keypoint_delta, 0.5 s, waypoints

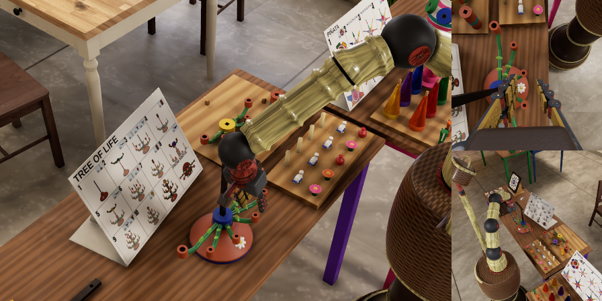R 116 1183 1058, 20 93 31, 82 1 -57, 37. Base. Camera 1387, 3 69 72, 100 -4 0

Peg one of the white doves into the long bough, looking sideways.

R621536687469515453469514452 B500500500
